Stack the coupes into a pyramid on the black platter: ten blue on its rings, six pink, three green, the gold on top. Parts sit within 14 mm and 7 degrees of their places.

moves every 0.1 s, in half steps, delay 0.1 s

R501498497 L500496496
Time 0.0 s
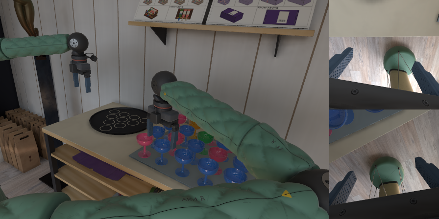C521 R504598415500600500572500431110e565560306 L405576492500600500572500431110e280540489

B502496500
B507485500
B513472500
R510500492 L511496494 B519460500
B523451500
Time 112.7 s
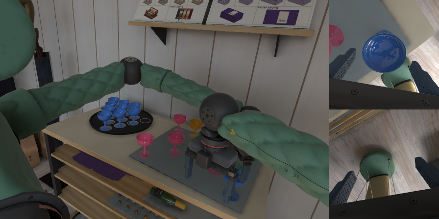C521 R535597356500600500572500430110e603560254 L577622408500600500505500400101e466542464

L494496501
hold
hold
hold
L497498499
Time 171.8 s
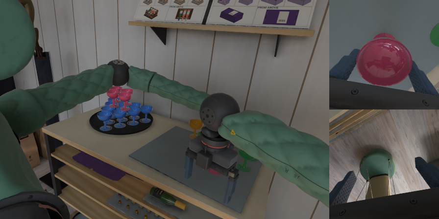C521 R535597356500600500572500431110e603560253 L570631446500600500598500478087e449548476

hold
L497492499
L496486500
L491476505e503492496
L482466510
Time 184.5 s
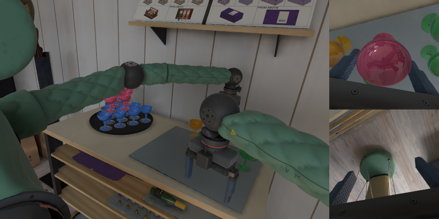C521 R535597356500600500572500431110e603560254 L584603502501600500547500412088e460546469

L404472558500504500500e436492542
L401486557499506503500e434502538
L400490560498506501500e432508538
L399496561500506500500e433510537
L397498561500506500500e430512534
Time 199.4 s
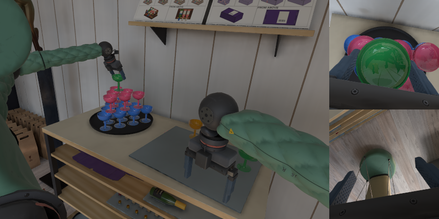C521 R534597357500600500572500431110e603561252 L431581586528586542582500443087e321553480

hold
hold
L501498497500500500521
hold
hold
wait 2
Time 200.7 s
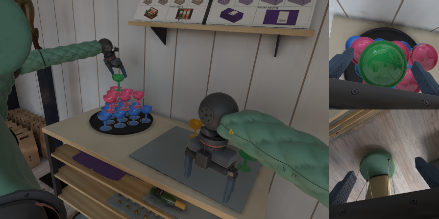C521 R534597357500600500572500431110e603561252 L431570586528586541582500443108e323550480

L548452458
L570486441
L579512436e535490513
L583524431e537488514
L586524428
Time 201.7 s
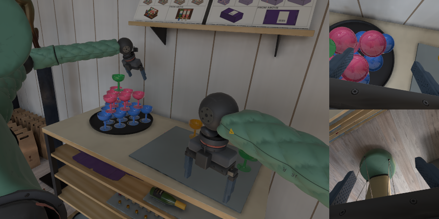C521 R534597357500600500572500431110e603560253 L469574556528586542583500444108e339544486

L585526430e567490518
L584526429e571492518
L584524429e576492518
L582524430e575494516
L584526429e581492515
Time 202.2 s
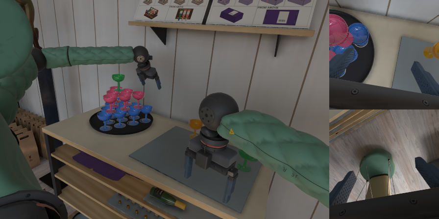C521 R534597357500600500572500431110e603560253 L492582539528586542583500444108e354541489

L582524430e585494513
L584524429e593492511
L585526430e592496509
L583524431e592498506
L584524429e598498503
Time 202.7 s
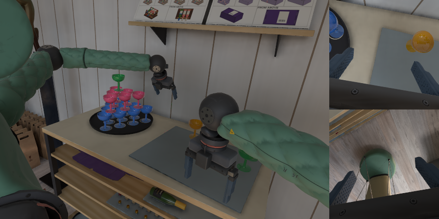C521 R535597356500600500572500431110e603560253 L514589521528586542582500443108e374539492

L584526429e598500500
L581526432e599504498
L582526430e605508495
L581524432e603508491
L581526432e602508487
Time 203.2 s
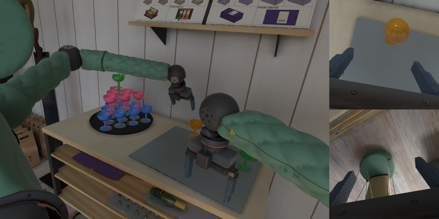C521 R535597356500600500572500431110e603560253 L537597503528586542583501444108e398538491

L582526430e605512483
L580524433499500498500e603512480
L582526430e606516476
L581526432e608522472
L582528430e608524468
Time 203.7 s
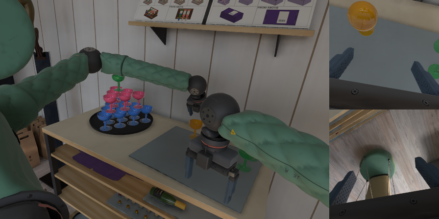C521 R535597356500600500572500430110e603560253 L560605485528587541582500443108e423539486

L581524432e606524464
L580526433e601524460
L581526432e603526455
L581524432e603528450
L578524434e599530448
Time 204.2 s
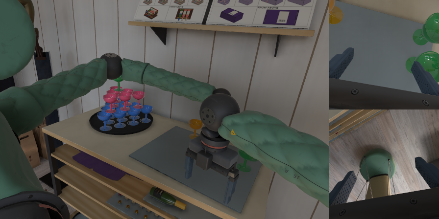C521 R535597356500600500572500431110e603560253 L583613468528587541582500443108e448543475

L576524435e595534445
L574522436e593536442
L563518445e577530446
L543514462
L525506479
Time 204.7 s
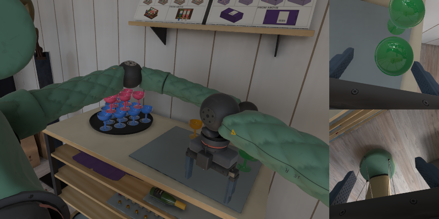C521 R535598356500600500572500431110e603560254 L602620452528587541582500443108e467548463

L509498491
hold
hold
hold
hold
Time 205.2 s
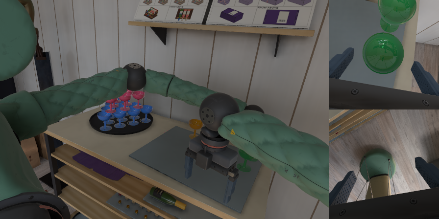C521 R535597356500600500572500431110e603560254 L605620450529587541582500443108e469549462

hold
L494498501
hold
hold
hold
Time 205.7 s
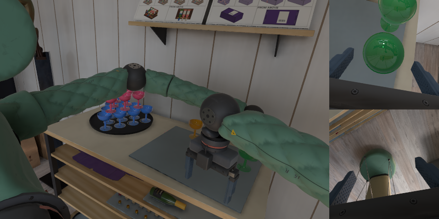C521 R535597356500600500572500430110e603560254 L605620450529587541582500443108e468549463

hold
L501510506500500500496
L506526515
L509538520500500500496
L512538521
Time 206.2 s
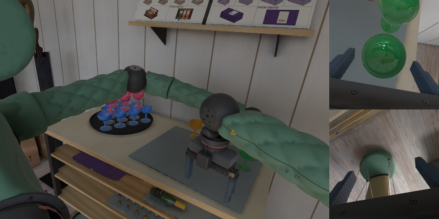C521 R535597356500600500572500431110e603560254 L606626453528587541582500443101e470553462

L508528514500502500496e522528486
L505518509
L499504503500500500496
L496500502
L496496502500500500496
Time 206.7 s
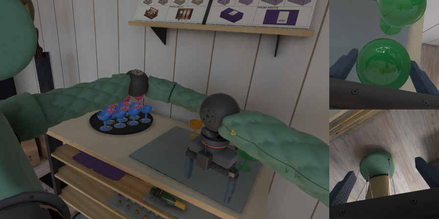C521 R535597356500600500572500431110e603560254 L608630455528587541582500443093e471555462

hold
L496496500500500500496
L497494499
L497492499502500499496
L496486500
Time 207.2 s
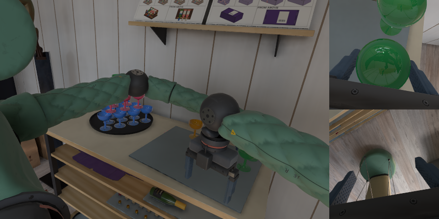C521 R535597356500600500572500431110e603560254 L608630455528587541582501443086e471555462

L490476503
L482466510
L463456520
L444450531e459480529
L427448545e444478540
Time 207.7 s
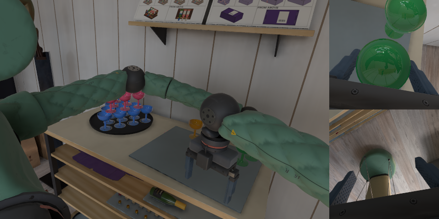C521 R535597356500600500572500431110e603560254 L601622460529586542582500443086e463549467

L414452552e431478545
L409458555e425484546
L407462556e421486543
L407466556498498501500e420492542
L404468558e417492539
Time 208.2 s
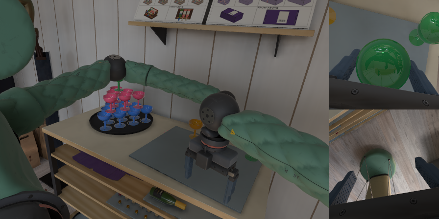C521 R535597356500600500572500430110e603560253 L578611474529586541582500443086e440542480

L404470558e415492536
L406470557e417498532
L406468557e413498529
L404470558e412500526
L406468557e416500521
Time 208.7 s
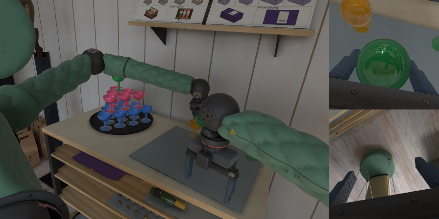C521 R535597356500600500572500431110e603560253 L553604489528587541582500443086e413539488

L407470556e412502519
L407470556e415502515
L404468558500500500500e411504513
L406468557e414506509
L404470558e416508505
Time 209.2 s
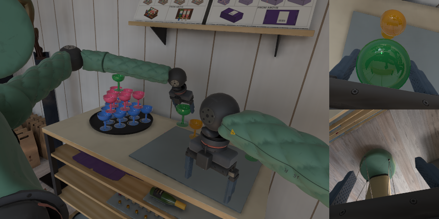C521 R535597356500600500572500431110e603560253 L526596505529587541582500443086e387538492

L407470556e419508502
L406470557e418510500
L406470557e418512497
L406468557e424512494
L406468557e424514491
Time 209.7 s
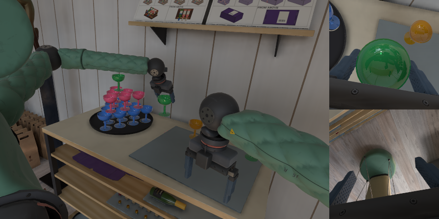C521 R534597356500600500572500431110e603560253 L504589518529587541582500443086e361540491

L407470556e428514489
L407470556e431512488
L409468555
L406468554
L408468553
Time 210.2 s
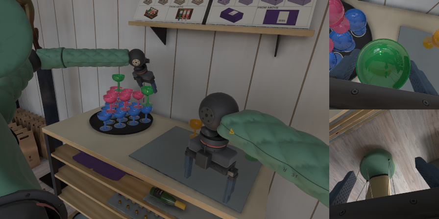C521 R534597357500600500572500431110e603560253 L477581535529587541582500443086e340544486

L407468556e445514483
L409470555e449512482
L410470552e455516484
L406468554e456516483
L410474552e458514482
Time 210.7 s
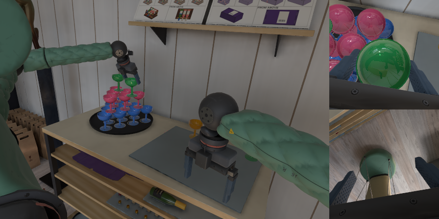C521 R534597357500600500572500431110e603560253 L455575548529587541582500443086e323549480

L407476556e464514484
L412484551
L417492548
L442508532
L465514519
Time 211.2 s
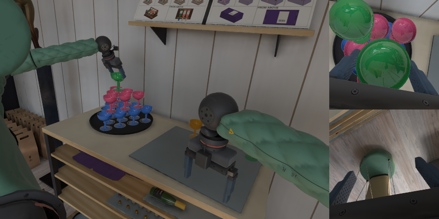C521 R534597357500600500572500431110e603561253 L433573561529587541582499443086e312554475

L487510505
hold
hold
hold
hold
hold
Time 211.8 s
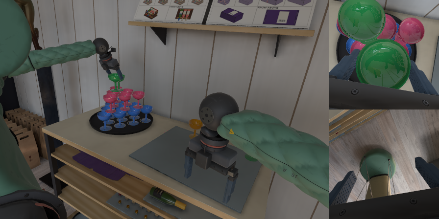C521 R534597357500600500572500431110e603561253 L431575562528587541582500443086e311555474

hold
L502494495
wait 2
L501496497
hold
L501502497
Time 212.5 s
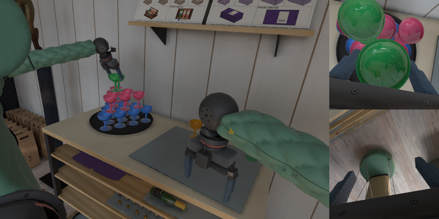C521 R534597357500600500572500431110e603561253 L431575562528587541582500443086e311555474

L501512497
L501520497
L500520500
L500516500
L501508497
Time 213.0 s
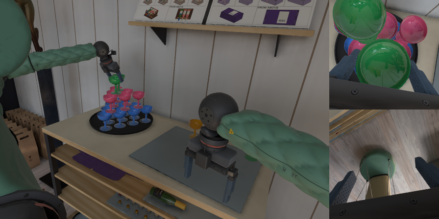C521 R534597357500600500572500431110e603561253 L431580563528587541582500443086e310556474

L500502496
L500498496
hold
hold
L501498497500500500522
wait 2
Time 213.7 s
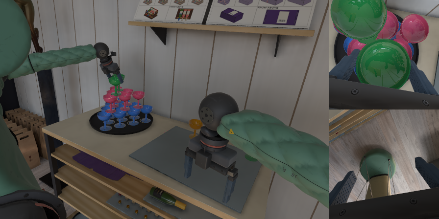C521 R534597357500600500572500431110e603561253 L432581563528587541582500443087e310557474

hold
hold
L500494496
L500482496
L500462496
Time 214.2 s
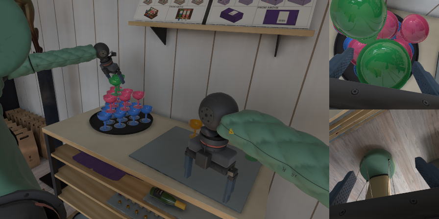C521 R534597357500600500572500431110e603561253 L432580563528587541582500443108e310556474

L503436494e522478511
L510414492e527468512
L528422485e536466516
L556452469e546468521
L580492458500502500500e552474524
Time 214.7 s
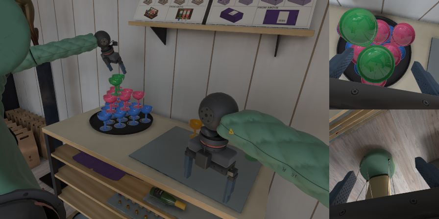C521 R534597356500600500572500430110e603560252 L438565560528587541582500443108e316550476

L593512453e557476525
L595524452500502500500
L597526449
L597526449500504500500
L596526447e574480526
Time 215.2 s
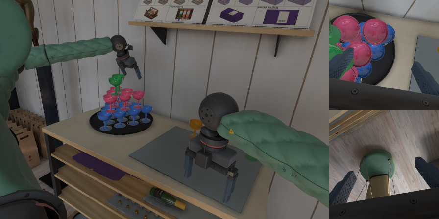C521 R534597357500600500572500431110e603560253 L463571548529587540581500441108e330545483

L595526448502502499500e578482525
L597524449502502499500e582480524
L598528450500504500500
L599528448
L599526448500504500500e593488520
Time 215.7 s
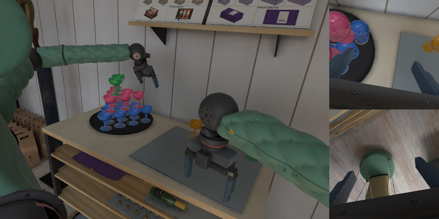C521 R534597357500600500572500430110e603560253 L489579536530587540580500440108e349541488

L597524449e594490517
L596526450500504500500e597492515
L596526450e598496512
L598526450501504497500e603498509
L596528450e604502507
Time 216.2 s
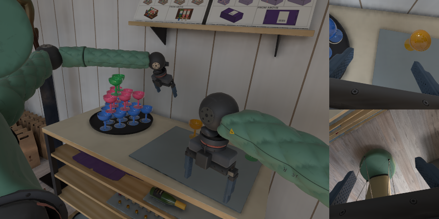C521 R534597356500600500572500431110e603560253 L515587523531587539578500437108e371538491

L597526449500504500500e611502503
L596524451e614504499
L597528449500504500500e612510495
L595526452e610512492
L596528450502504499500e612514488
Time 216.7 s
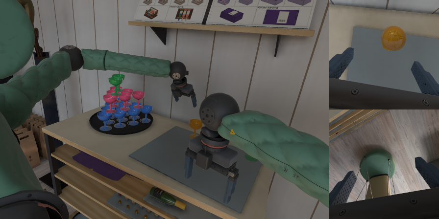C521 R535597356500600500572500431110e603560253 L542595511532587538576500435108e397538491

L596526450e612516484
L595526452499504498500e610518480
L593526453e610522476
L593526453e610524471
L594528451502504499500e610526467
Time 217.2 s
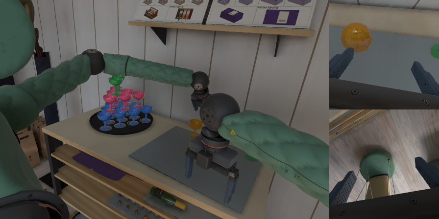C521 R535597356500600500572500431110e603560253 L571604497533587537574500433108e424541486

L593526453e609528462
L595526452e611534457
L596526450499502498500e613536452
L594528451500504500500e610538446
L595526452e609542440
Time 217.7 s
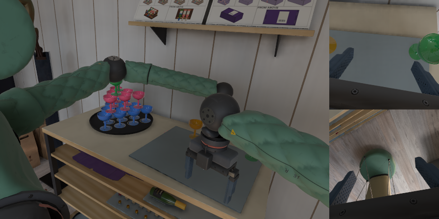C521 R535597356500600500572500431110e603560253 L597612485534587536572501431108e449546476

L595526452501502497500e610542435
L591526454501502497500e601542431
L586524457e603546425
L571520463e587542429
L551512472
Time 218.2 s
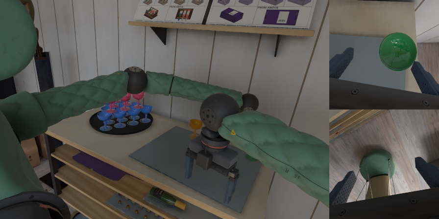C521 R535597356500600500572500431110e603560254 L619619475535587536572500430108e473553460

L528506485
L509500495500502500500
hold
hold
hold
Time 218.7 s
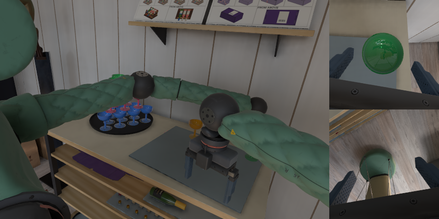C521 R535597356500600500572500431110e603560254 L623620473535587535571500430108e477555456

hold
hold
L494496501
hold
L494496501
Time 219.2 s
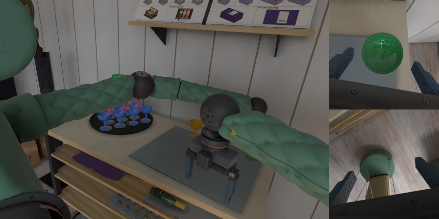C521 R535597356500600500572500430110e603560254 L623620473535587535571500430108e476555457

hold
hold
L502510504501500497496
L508526510
L511538517
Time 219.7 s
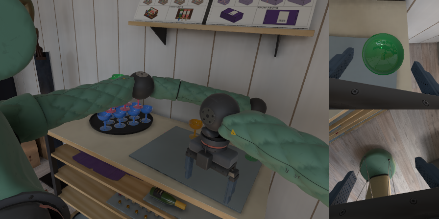C521 R535597356500600500572500431110e603560254 L624623474536586536571500430104e477557456

L514540517500500500496
L510530515
L505518509500500500496
hold
L497498499500500500496
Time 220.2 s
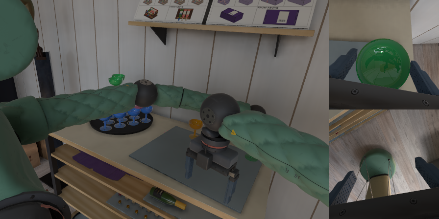C521 R535597356500600500572500431110e603560254 L627631477535587535571500430096e480563454

hold
L497496499500500500496
hold
L496494500500500500496
L496492500
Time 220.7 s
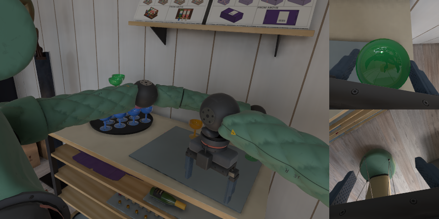C521 R535597356500600500572500431110e603560254 L627630477535587535571500430087e481564453

L496486500501500497496
L492474502e514500488
L485460506500500500500e509490491
L467446514
L446438527500504500500
